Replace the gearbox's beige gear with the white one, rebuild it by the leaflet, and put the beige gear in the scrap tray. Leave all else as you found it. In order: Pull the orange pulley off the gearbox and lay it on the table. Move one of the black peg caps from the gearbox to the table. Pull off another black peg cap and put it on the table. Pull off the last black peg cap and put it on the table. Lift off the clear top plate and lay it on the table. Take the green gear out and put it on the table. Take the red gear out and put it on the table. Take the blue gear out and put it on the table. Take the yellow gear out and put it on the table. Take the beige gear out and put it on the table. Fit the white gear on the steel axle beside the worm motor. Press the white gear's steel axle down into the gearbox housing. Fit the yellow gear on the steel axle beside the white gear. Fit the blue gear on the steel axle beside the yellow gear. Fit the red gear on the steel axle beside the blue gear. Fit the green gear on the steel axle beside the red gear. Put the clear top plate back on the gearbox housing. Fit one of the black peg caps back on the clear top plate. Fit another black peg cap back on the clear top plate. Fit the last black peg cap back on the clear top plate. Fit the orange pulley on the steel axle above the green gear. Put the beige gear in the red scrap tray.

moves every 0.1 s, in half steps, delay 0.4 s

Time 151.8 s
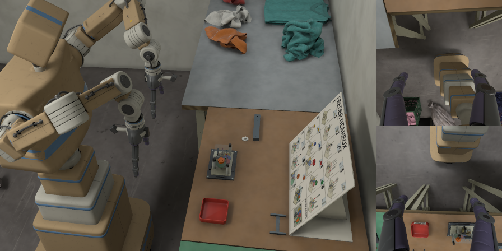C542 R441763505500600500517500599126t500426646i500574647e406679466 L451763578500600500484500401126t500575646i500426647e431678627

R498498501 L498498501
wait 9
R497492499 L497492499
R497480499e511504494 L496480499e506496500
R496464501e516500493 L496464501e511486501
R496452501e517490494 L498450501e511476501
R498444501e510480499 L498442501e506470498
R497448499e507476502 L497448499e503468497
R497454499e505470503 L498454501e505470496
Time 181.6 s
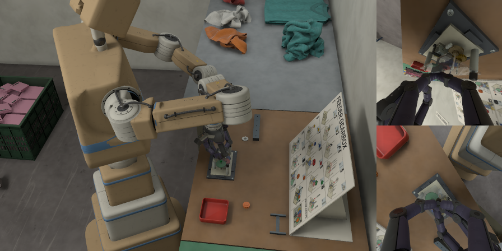C542 R504781520500600500432500573004t500487631i500509631e516686475 L510786526513562423588528537000t500503642i500492647e462725617

R581546427500446500500 L504494518517444501500
R585548432499446498500 L504500520517444501500
R576546442499452498500i500488492 L502500520517446501500t500494500i500505500
R555544457499466498500 L502498520515456501500
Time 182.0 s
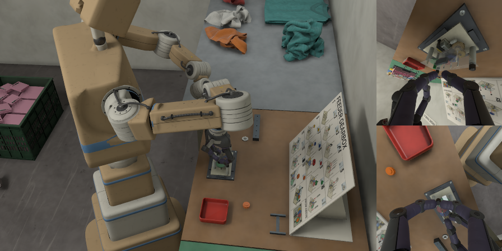C542 R508780509500600500419500559005t500487631i500509631e515684463 L510781528528569433577525558007t500513647i500489646e461724621

R537544471499478498500e501538496 L504498518511468501500t500494500i500505500
R518540486499486498500 L502498512506482500500t500498499i500502499
R505530496 Lt500494497i500509496
R499514503 Lt500494497
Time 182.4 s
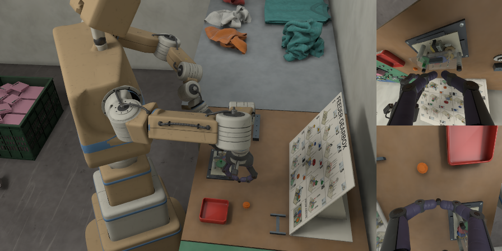C542 R525790495499600500404499527005t500487631i500509630e514689452 L512781532549576457549517586005t500511646i500490647e461726616

Lt500496499i500506498
hold
Li500505498
L498498501
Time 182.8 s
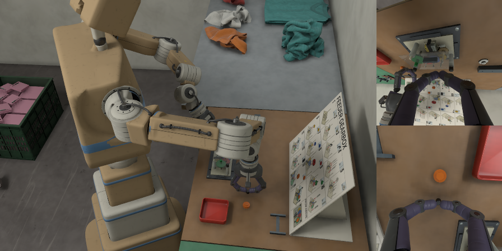C542 R530798491499600500401499517005t500487631i500509630e514695451 L513781534554578468536513593000t500507646i500493647e462726612

Lt500497498
R497496503 Li500505498
hold
R497496503
hold
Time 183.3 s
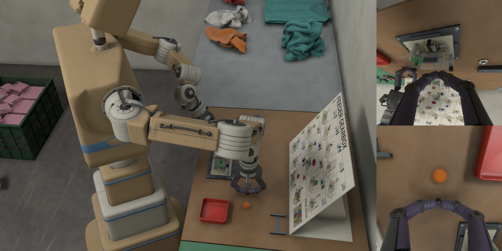C542 R530799491500600500401500517005t500487631i500509630e514696452 L513781534554578468536513593000t500506646i500493647e462726612

hold
R498498501 Lt500497499i500504498
R498502501
R496506501
R496508501
R498508501 Lt500498498
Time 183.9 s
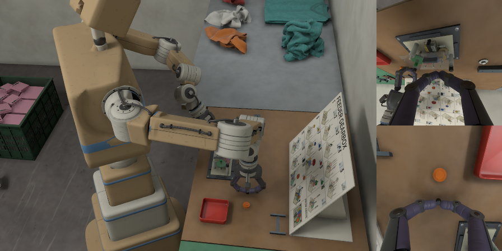C542 R530799491500600500401500517005t500487631i500509630e514696452 L513781534554578468536513593000t500506646i500493647e462726612

R498496501
hold
hold
hold
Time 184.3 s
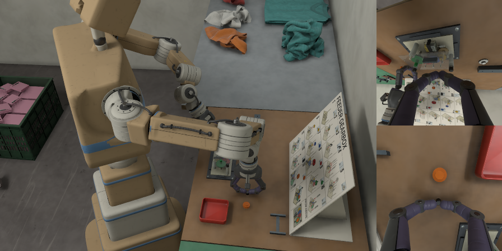C542 R530800491500600500401500516005t500487630i500509630e514697452 L513781534554578468536513593000t500506646i500493646e462726612

hold
hold
Rt500505497i500491494
Rt500502499i500497498
Rt500499500i500501500
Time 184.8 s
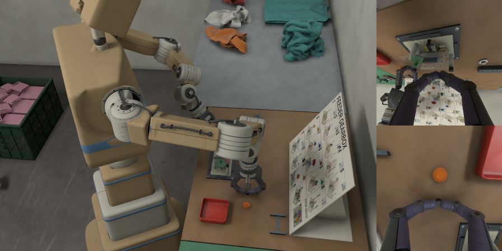C542 R530800491500600500401500517005t500487630i500509630e514697452 L513781534554578468536513593000t500507645i500493646e462726612

Rt500497500i500503500
Rt500494500i500506500
Rt500496500i500507500
Rt500499500
hold
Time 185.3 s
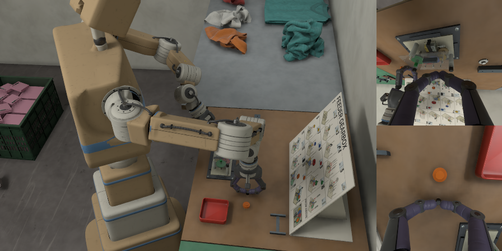C542 R530800491500600500401500517005t500487630i500509630e514697452 L513781534554578468536513593000t500507645i500493646e462726612

Li500503499
hold
hold
R497478503499492498500 L498508501
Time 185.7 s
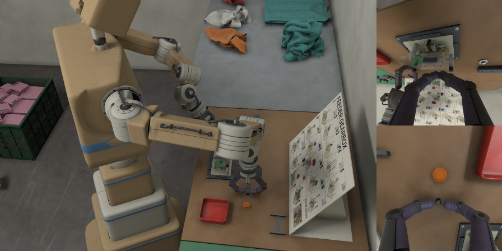C542 R530800491500600500401500517016t500482630i500515630e514697452 L513781534554578468536513593000t500507645i500493646e462726612

R496460508499482498500 L496518501
R491452524500466500500 L497520503
R486458542500452500500 L497514503
R483466563500434500500
R480474574500420500500 L496502501
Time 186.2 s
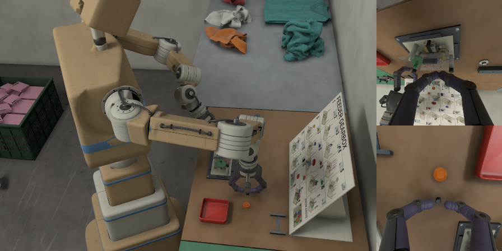C542 R530798492500600500401500513017t500483630i500517630e514696452 L513782534554578468536513593000t500507645i500493646e462726612

R480478574500412500500 Lt500494497i500510495
R481480569500410500500e507476565 Lt500490495i500516491
R480480568500412500500e503476566 Lt500489495i500517491
R478480568501410502500e499478568 Lt500493497i500512494
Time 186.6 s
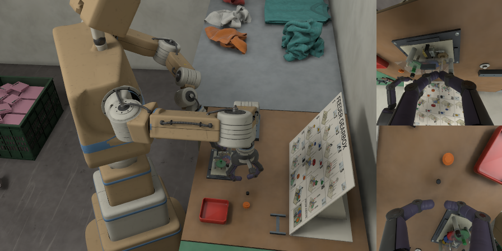C542 R528790501500600500403500475017t500483630i500517630e515690457 L513785535555578468536513593000t500506645i500493646e461727612

R479480566500412500500e496482564 Lt500500499i500502499
R483480569502412499500e492480566 Lt500501500i500501500
R480478574502414499500
R479480572500420500500 Lt500496498i500508496
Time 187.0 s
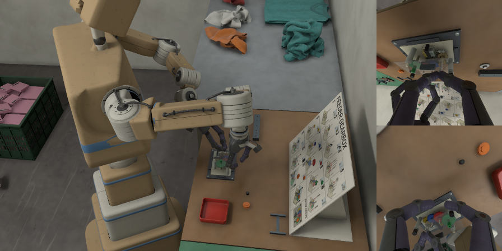C542 R524787516500600500437500422017t500483630i500517630e516686470 L513785535555578468536513593000t500505644i500494645e461727612

R481486565500434500500 Lt500491496i500515492
R485498551500452500500 Lt500491495i500515491
R491510530502468499500 Lt500494497i500511494
R494516513502480499500 Lt500501500i500501500
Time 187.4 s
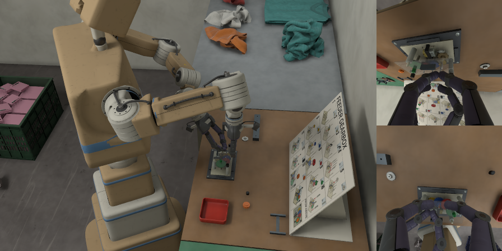C542 R521783530500600501493501400017t500483630i500517630e515682484 L513785534555578468536513593000t500506644i500493646e461728612

R495512504 Lt500506502i500496502
R498504501500498500500 Lt500506502i500496502
Lt500506502i500498501
Lt500504502i500500501
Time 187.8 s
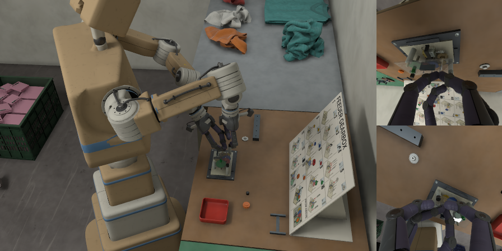C542 R519784539500600500526501403017t500483630i500517630e512681494 L513785535555578468536513593000t500505643i500494645e461728612

Li500502500
Lt500507502i500499500
Lt500501500i500506497
Lt500496498i500513493
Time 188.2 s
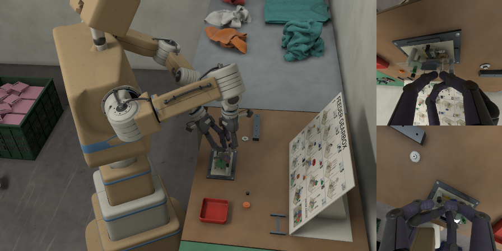C542 R519785539499600500528501404017t500483630i500517630e512682495 L512785534554578468536513593001t500508644i500490647e461728612

Lt500491496i500518490
Li500514493
Lt500496498i500509495
R497498499 Lt500503501i500499500
Lt500504502i500498501
R497498499
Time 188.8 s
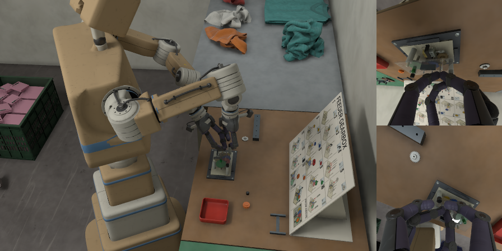C542 R519785539499600501528501404017t500483630i500517630e512682495 L513785535555578468536513593000t500508643i500496644e461728612

Lt500498499i500506497
Lt500493497i500514493
Lt500492497i500514493
Lt500494497i500512494
Lt500501500i500502499
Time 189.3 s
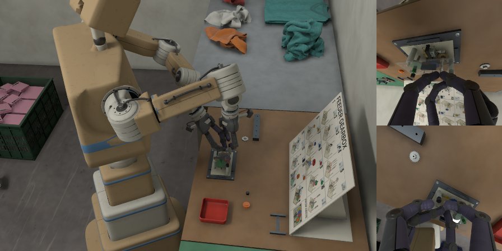C542 R519785539500600501528501404017t500483630i500517630e512682495 L512785534555578468536513593000t500509644i500494645e461728612

Lt500504501i500498501
Li500497501
Lt500500501i500503499
Lt500495498i500511495
Lt500493497i500514493
hold
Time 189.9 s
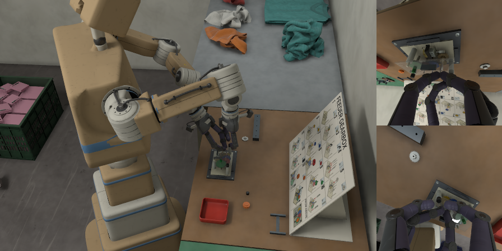C542 R519785539499600501528501404017t500483630i500517630e512682495 L512785534555578468536513593000t500509643i500495644e461728612

Lt500501500i500502499
Lt500504502i500497501
L498498501i500497501
Lt500501500i500502499
Lt500496498i500510495
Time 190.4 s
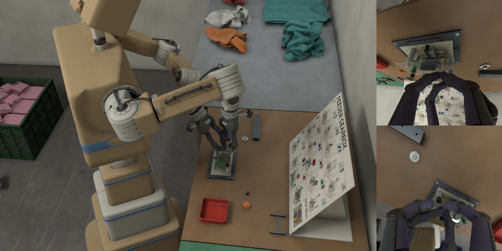C542 R519785539499600501528501404017t500483630i500517630e512682495 L513785535555578468536513593000t500508643i500496644e461728612

Lt500493497i500514493
Lt500494498i500511494
Lt500501501i500501500
Lt500504502i500497502
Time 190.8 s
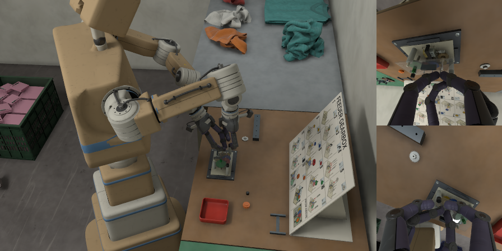C542 R519785539500600501528501404017t500483630i500517630e512682495 L513785534554578468536513593000t500509643i500494644e461728612

Li500497501
Lt500501500i500504498
Lt500495498i500512494
Lt500493497i500514493
Li500511494
Lt500501501i500501500
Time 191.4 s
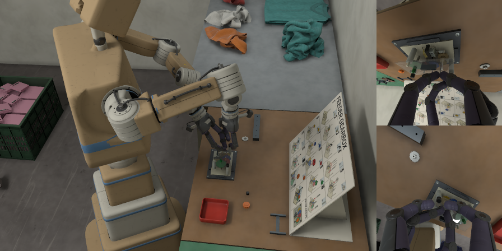C542 R519785539499600501528501404017t500483630i500517630e512682495 L513785534554578468536513593000t500509643i500493645e461728612

Lt500504502i500497502
L498502501i500497501
L498508501t500501500i500503498
L498514501t500496498i500511494
L496520501t500494498i500514493
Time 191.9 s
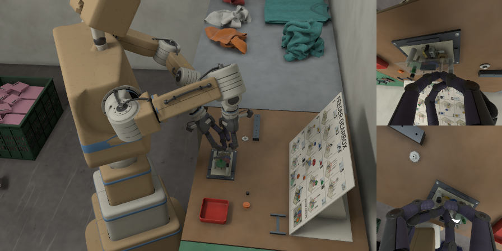C542 R519785539499600501528501404017t500483630i500517630e512682495 L513785535554578468536513593000t500508643i500495644e461728612

hold
L496518499
Lt500495499i500513494
Li500514494
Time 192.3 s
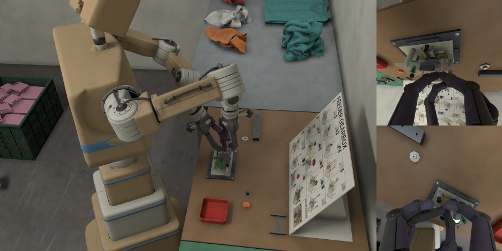C542 R519785539500600500528501404017t500483630i500517630e512682495 L513786535555577468535513593000t500507641i500495644e461728612

hold
R497504499 L495522497t500494499
R497512497 L495524497
R497514497 L496528499
R497512499 Li500515493
R497508499 Lt500494499
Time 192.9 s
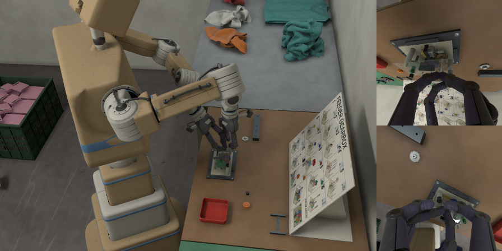C542 R519785539500600500528500404017t500483630i500517630e512682495 L513786535556577468535513593000t500506641i500495644e461728612

hold
hold
Rt500504500i500498501
Rt500506500i500496501
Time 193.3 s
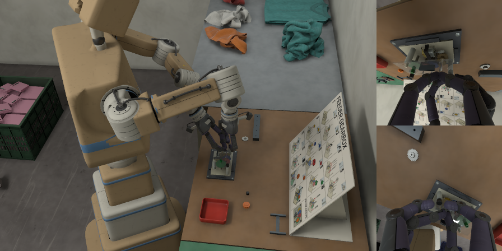C542 R518788539499600500528501404017t500483630i500517630e512684496 L513786535556576468535513593000t500505641i500495644e461728612

Rt500506500i500495500
R499498498i500495500
Rt500499500i500497500
Rt500502497i500493496
Rt500509493i500485490
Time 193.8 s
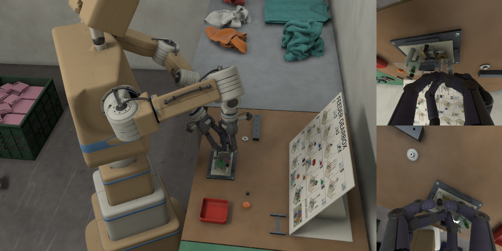C542 R518789539499600500528501404014t500485630i500516631e512685496 L513786535556576468535513593000t500505641i500494644e461728613

Rt500514490i500479484
Rt500513492i500480486
Rt500513492i500479485
hold
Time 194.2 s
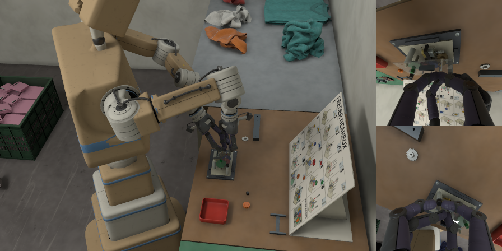C542 R518789539499600500527500404007t500488629i500511630e512685496 L513786535556576468535513593000t500505641i500494644e461728612

hold
Ri500478485
hold
R501498497
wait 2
R501494497
R501490497
R501486497
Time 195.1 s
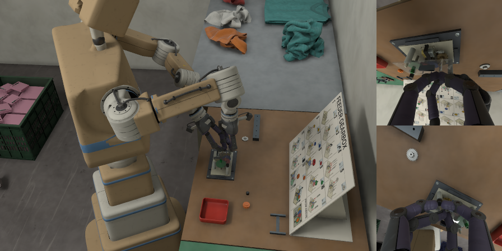C542 R518789539499600500527500404005t500489629i500511630e512685496 L513786535556576468535513593000t500505641i500494644e461728612

R501484497
hold
hold
Rt500517489i500478484
hold
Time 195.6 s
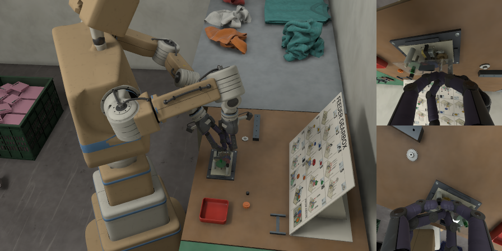C542 R518788539499600500527500404004t500489630i500510630e512684496 L513786535556576468535513593000t500505641i500494644e461728612

R499496498t500515490i500479485 L494524500
R501480497500506500500t500513491i500481487 L494510500t500498501i500510496
R504466492500514500500t500512492i500483488 L496492499t500505503i500500501
R512466479500528500500t500511493i500484490 L495474497500506500500t500509504i500493502
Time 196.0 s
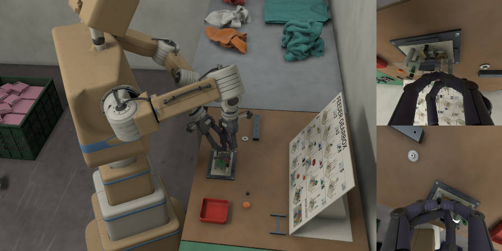C542 R518787539500600500527500404004t500489631i500510631e512683495 L513786535556576468535513593000t500505641i500494644e461728612

R520478466500542500500i500485490 L496460493497510497500t500509504i500493502
R530498450500562500500t500510493i500486491 L497470478491518492500t500505502i500494501
R540512441500580500500 L499486458486526490500
R543520438500588500500t500509494i500487492 L500498448484530489500
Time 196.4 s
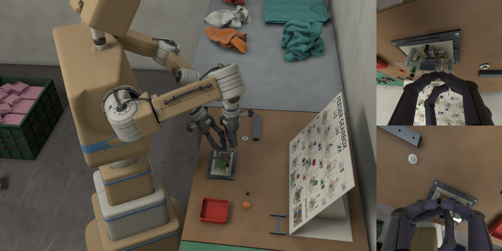C542 R520783538500600500521501402004t500489631i500510631e512681494 L513785535555578468536513592000t500507644i500493645e461728612

R541518440500592500500 L501502445483532487500t500494500i500505500
R538518443498592501500e507524462 L501502458486524488500i500505500
R539516445497592499500 L499500471491514492500t500494500i500505500
R539516445499592498500 L498498486t500495500i500505500
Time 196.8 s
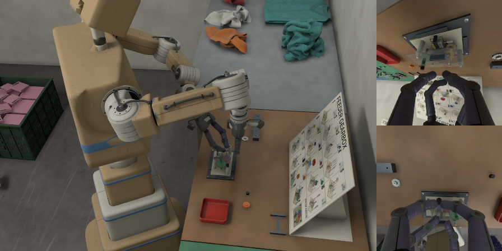C542 R527783527500600501474501403004t500489631i500510631e515682484 L513780528553572455549517585011t500514646i500487646e461727614

R538516443499590498500 L496498495497502499500i500505500
R541518440500590500500 L498498501t500497498i500504498
R541520440500584500500 Lt500495498i500507497
R536528450500570500500
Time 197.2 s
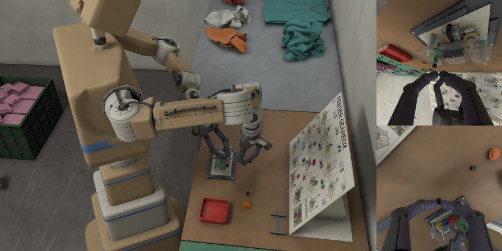C542 R535787516500600500421500439004t500489631i500510631e516687474 L513781520550565443562519576000t500508646i500491647e460728614

R524534463499550498500
R511534482499530498500
R501526496499514498500
R498514501
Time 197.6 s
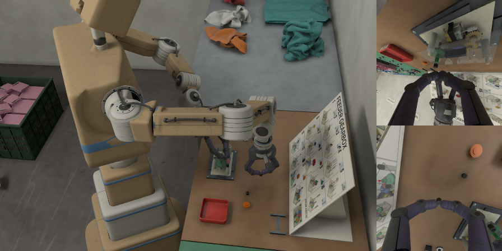C542 R544792503500600501400500496004t500489631i500510631e516693466 L513781520550564442562520576000t500506646i500493647e460728614

R496504501 Li500506498
hold
Li500505498
Lt500497498
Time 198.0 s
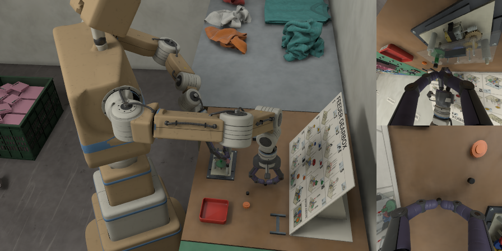C542 R547799499500600500401500516004t500489631i500510631e516699465 L513781520550564442562520576000t500506646i500493647e460728614

hold
R497496503i500488493
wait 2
R496496501
hold
Li500504498
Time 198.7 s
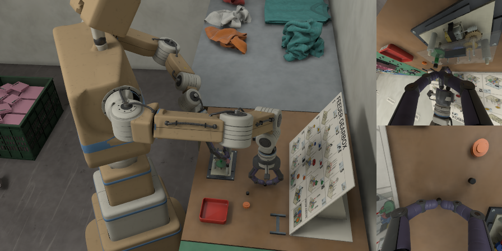C542 R547799500501600500401501516004t500489631i500510631e516699465 L513781520550564442562520576000t500506646i500493647e460728614

R496498501 Lt500497498
R496502501
R496506501
R498508501
R497506499 Lt500497499
R496496501
hold
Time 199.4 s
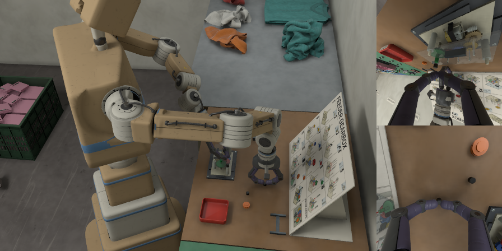C542 R547799500501600500401501516004t500489631i500510631e516699465 L513781520550564442562520576000t500506646i500493646e460728614

R498496501
Lt500498498
Li500503498
hold
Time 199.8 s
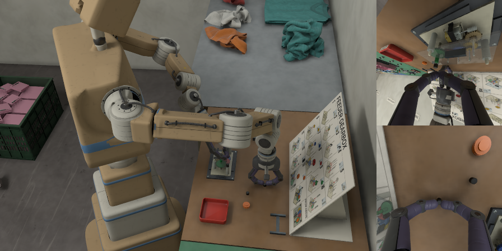C542 R547800500501600500401501516004t500489631i500510631e516700466 L513781520550564442562520576000t500506646i500493646e460728614

Rt500507495i500491495 Lt500497499
Rt500502499i500497499 Li500503499
Rt500499500i500501500
Rt500496500i500503500
Rt500494500i500506500
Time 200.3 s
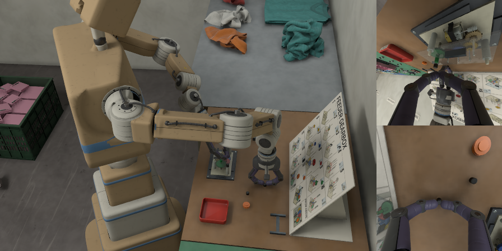C542 R547800500501600500401501516004t500489631i500510631e516700465 L513781520550564442562520576000t500507645i500493646e460728614

Ri500506500
hold
hold
hold
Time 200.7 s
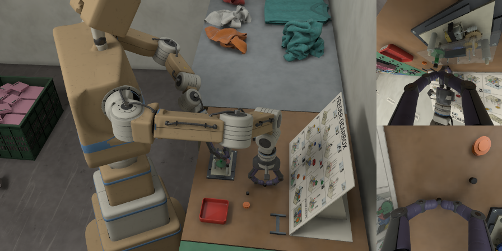C542 R547800500501600500401501516006t500488631i500511631e516700465 L513781520550564442562520576000t500506645i500493646e460728614

hold
Rt500500499
hold
hold
hold
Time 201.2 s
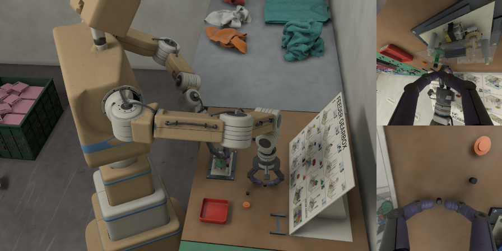C542 R547800500501600500401501516017t500483630i500517631e516700465 L513781520550564442562520576000t500506645i500493646e460728614

R494476500500496500500 L496508501
R487456504500492500500 L496518501
R470448512500484500500 L496520501
R446454522498474501500 L498514501
R418454533499458503500
R400456543499446503500 Lt500498499
R396458542499444503500 L496498501
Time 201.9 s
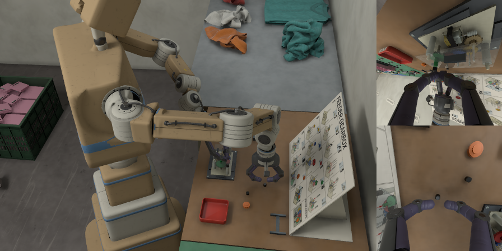C542 R545795500501600500401501512017t500483630i500517631e516697464 L513783520550564442562520576000t500506645i500493646e460729614

R405466537499452503500
R424476531501464502500
R444490522501476502500
R467506515500486500500
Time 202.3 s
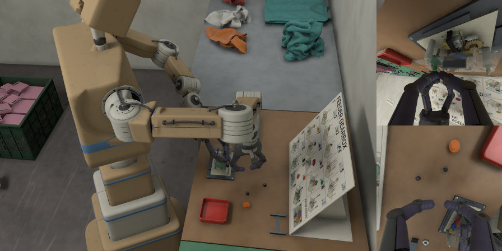C542 R529786507500600500402500481017t500483630i500517631e516691462 L513785520550564442562520576000t500506645i500493646e459730614

R482516508498492501500
R492512502
R496504501501498502500
hold
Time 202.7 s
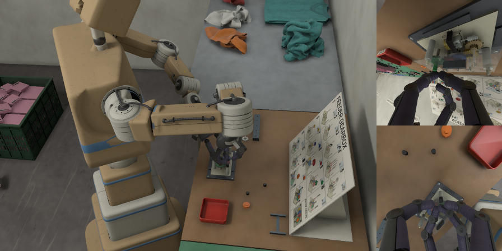C542 R516783513500600500409500459017t500483630i500517631e516688466 L513785520550564442562520576000t500506645i500493646e459730614

hold
hold
hold
hold
